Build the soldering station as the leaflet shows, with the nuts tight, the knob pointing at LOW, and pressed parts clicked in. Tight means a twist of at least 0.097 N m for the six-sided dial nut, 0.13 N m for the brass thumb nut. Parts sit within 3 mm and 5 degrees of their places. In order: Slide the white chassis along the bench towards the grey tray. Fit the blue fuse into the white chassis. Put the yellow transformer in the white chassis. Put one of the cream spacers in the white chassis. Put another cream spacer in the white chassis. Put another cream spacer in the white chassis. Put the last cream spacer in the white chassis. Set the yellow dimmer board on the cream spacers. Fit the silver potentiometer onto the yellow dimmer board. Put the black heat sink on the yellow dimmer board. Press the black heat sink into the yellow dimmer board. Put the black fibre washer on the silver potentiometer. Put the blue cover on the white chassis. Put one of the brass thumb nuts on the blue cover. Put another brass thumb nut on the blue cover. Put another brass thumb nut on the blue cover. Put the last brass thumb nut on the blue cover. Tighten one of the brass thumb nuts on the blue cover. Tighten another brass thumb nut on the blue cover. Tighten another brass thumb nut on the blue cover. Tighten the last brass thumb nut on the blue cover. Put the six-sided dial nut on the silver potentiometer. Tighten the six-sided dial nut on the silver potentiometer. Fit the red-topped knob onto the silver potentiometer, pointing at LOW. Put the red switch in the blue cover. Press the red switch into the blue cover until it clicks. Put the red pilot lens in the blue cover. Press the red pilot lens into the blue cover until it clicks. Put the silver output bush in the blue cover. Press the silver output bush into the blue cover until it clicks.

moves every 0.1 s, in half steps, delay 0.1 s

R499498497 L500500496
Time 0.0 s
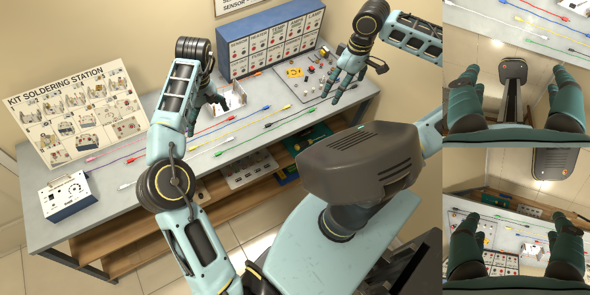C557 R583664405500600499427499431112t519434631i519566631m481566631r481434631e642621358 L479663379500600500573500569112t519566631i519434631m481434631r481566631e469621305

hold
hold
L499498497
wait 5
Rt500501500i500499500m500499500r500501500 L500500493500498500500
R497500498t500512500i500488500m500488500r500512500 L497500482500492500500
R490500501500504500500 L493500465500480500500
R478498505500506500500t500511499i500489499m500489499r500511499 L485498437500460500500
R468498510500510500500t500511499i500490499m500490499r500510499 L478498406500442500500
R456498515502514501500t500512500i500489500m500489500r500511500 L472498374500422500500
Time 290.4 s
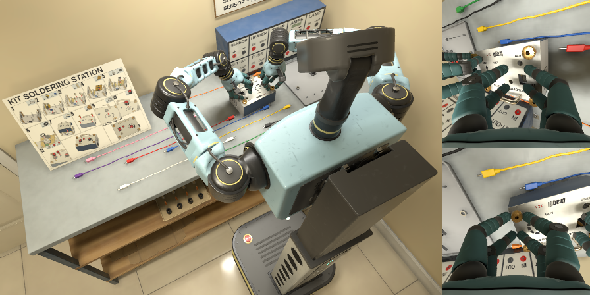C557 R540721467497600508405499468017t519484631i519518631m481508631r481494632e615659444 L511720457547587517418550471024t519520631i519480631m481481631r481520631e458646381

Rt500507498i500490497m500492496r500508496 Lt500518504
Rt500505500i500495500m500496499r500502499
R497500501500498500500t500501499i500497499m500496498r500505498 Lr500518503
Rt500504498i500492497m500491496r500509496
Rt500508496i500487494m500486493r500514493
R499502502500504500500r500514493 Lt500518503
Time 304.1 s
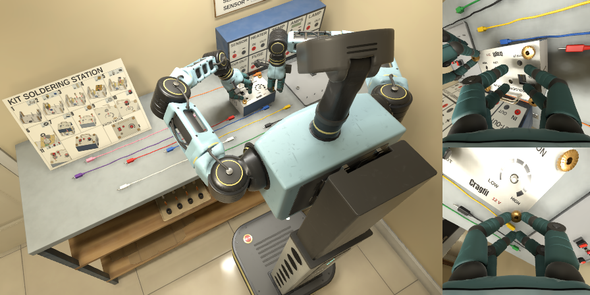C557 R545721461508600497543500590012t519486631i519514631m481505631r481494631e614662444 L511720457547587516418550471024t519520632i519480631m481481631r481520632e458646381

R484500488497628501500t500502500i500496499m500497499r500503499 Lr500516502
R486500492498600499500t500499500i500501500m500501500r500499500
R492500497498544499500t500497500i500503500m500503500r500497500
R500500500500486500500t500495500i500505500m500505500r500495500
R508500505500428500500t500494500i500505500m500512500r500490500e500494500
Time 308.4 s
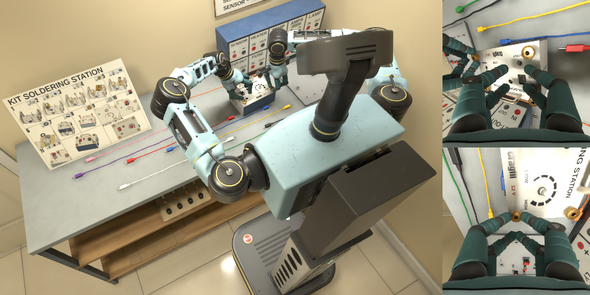C557 R545721464508600503462500592012t518486631i519514631m481505630r481493630e614660444 L511720457547587517418550471024t519520631i519480631m481481631r481519631e458646381

R495500478500652500500e501508498 Lr500517502
R489500479499652502500e500502500
R486502482499652502500
R484500483499648502500t500505498i499489496m500491496r500509496
R484500488498628499500t500502500i500496499m500497499r500503499
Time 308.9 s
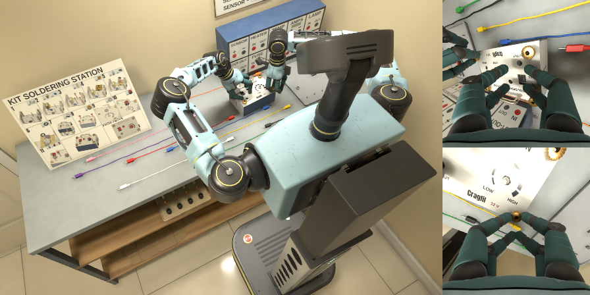C557 R544721460507600495560500580012t518486631i519514631m481505630r481493630e614662444 L511720457547587516418550472024t519520631i519480631m481481631r481520631e458646381

R486500492498598499500t500499500i500501500m500501500r500499500
R492500497500544500500t500497500i500503500m500503500r500497500
R500500500500486500500t500495500i500505500m500505500r500495500 Lt500517503
R508500505500428500500t500494500i500505500m500512500r500491500
R513500510500388500500t500498500r500491500e497492501
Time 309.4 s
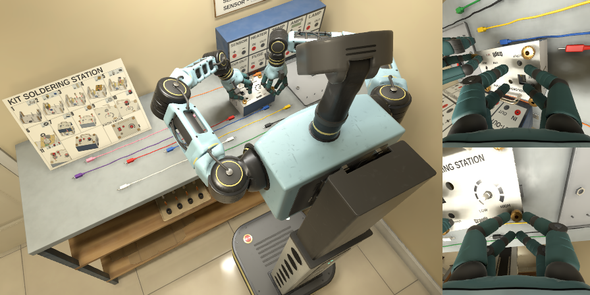C557 R542721458503600492593500536018t518483631i519518631m481508631r481490631e614663444 L511720457547587516418550472024t519520631i519480631m481481631r481520631e458647381

R512500515500364500500i500500499e496486502
R510500518501354498500i500498500
R506500520501350498500i500498500 Lr500516503
R503500521501350498500m500501500
R500500523500348500500
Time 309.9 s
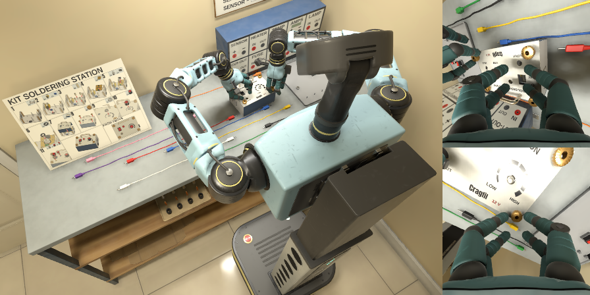C557 R545721461508600497533500595022t518481631i519519631m481518631r481482631e614662444 L511720457547587516418550472024t519520631i519480631m481481631r481520631e458647381

R495500523500348500500e500492500
R492500521501348498500e500490500
R487500518501348498500t500505500i500494500m500495500r500504500e500490500
R482502514501348498500e500494500
R478502512501348498500t500505500i500494500m500495500r500504500e500496500
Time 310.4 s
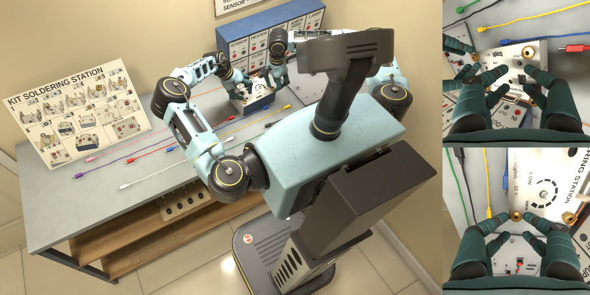C557 R544721465506600506435500576020t518482631i519518631m481518631r481482631e614660444 L511720457547587516418550472024t519520631i519480631m481481631r481520631e458646381

R479502508500348500500t500501500i500499499m500495500r500504500e499492502
R478500505500352500500m500495500r500504500
R480500502500372500500m500495500r500504500
R484500499500400500500m500495500r500504501
R491500499501456498500m500495500r500504500
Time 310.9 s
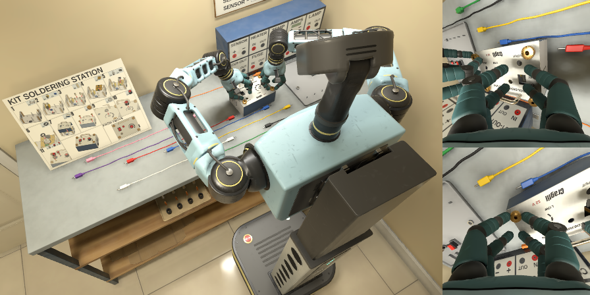C557 R540721467499600508401500486015t518484632i519516631m481510631r481488631e614659444 L511720457547587516418550472024t519520631i519480631m481481631r481520631e458647381

R500502500500514500500m500495500r500505500
R509502501500572500500r500505500
R515502502500612500500t500504498i500496499m500497498r500503498e497498501
R517502499500636500500t500507497i500491497m500492496r500508496
R519500496500646500500t500510496i500487495m500488493r500512493
